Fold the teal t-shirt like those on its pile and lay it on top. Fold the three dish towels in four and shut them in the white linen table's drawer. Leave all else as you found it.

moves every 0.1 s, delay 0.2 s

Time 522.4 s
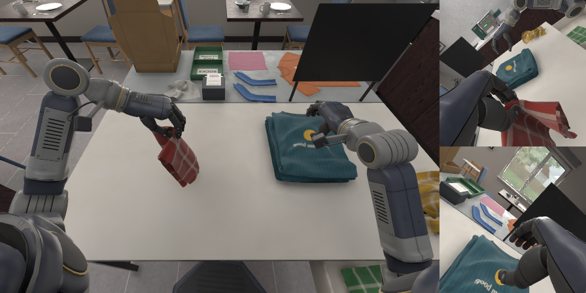C553 R572602351497588547495453588052t515513625i521581625m504580625r487581622l472583609e598619248 L469592331526597504404526486000t517456621i521442625m504443624r487446622l472444610e400603282 E505552

B484490498
B475484498
B466479497
B459474496
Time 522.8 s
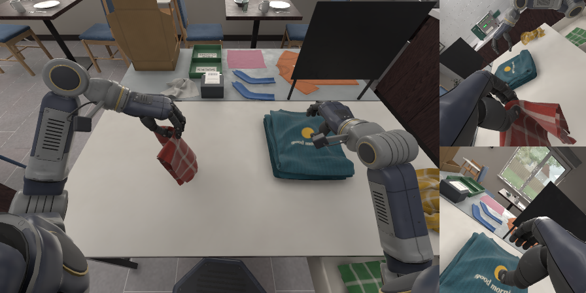C553 R572603351498588547495453588052t515513625i521581625m504580625r487581622l472583609e598619248 L469593330526597503405526486000t517456621i521442625m504443624r487446622l472444610e400602282 E505552

B453471495
B449468495
B446466495
B445466495
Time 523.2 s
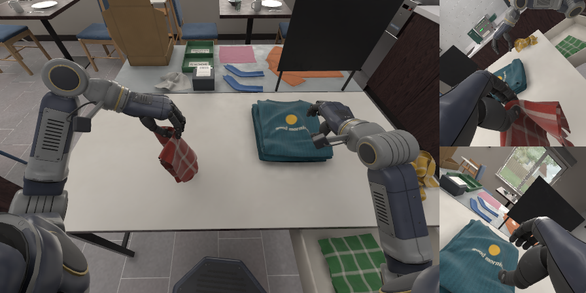C553 R572602351497588547495453588052t515513625i521581625m504580625r487581622l472583609e596619251 L469592330526597504404526486000t517456621i521442625m504443624r487446622l472444610e398603285 E505552

B445466495
B447467495
B450469495
B455472495
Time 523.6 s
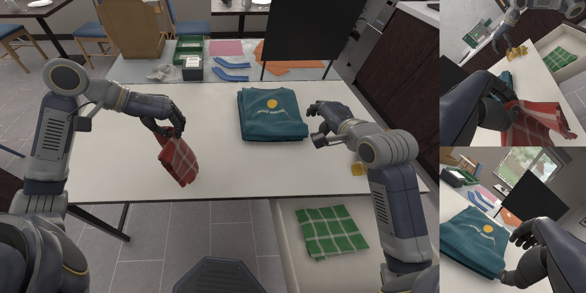C553 R572602351497588547495453588052t515513625i521581625m504580625r487581622l472583609e596619251 L469592331526597504404526486000t517456621i521442625m504443624r487446622l472444610e398603286 E505552

B461476496
B469481497
B477486498
B487491499
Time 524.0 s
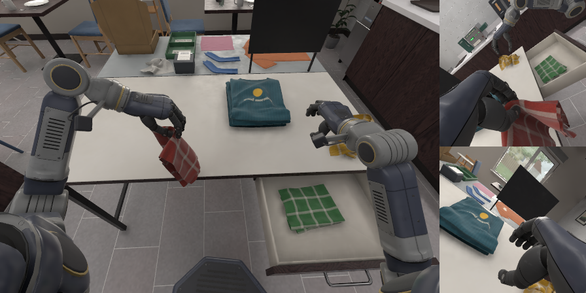C553 R572602352497588547495453588052t515513625i521581625m504580625r487581622l472583609e596619251 L468592331525597504404526486000t517456621i521442625m504443624r487446622l472444610e398603285 E505552

B495495499
B499493499
B499483498
B498471496
